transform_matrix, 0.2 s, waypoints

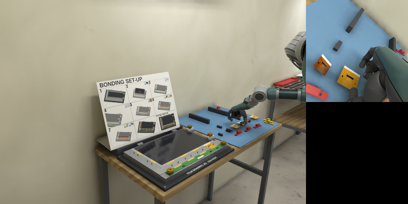R 153 -494 29, 1 0 -100, 63 -78 0, 29, tips 16 16 107, 16 77 108, 6 43 74, -10 41 65, -22 39 59. Base. Camera 693 796 565, -5 -95 -30, -100 5 1
matrix: 0.777 0.629 0.005 0.153 0.629 -0.777 0.003 -0.494 0.006 0.001 -1.000 0.029; gripper: 0.029; thumb: 0.016 0.016 0.107; index: 0.016 0.077 0.108; middle: 0.006 0.043 0.074; ring: -0.010 0.041 0.065; little: -0.022 0.039 0.059
base: 0.000 0.000 0.000

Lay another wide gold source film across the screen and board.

matrix: 0.778 0.629 -0.003 0.158 0.629 -0.777 0.005 -0.490 0.001 -0.006 -1.000 0.016; thumb: 0.015 0.016 0.107; middle: 0.006 0.044 0.073
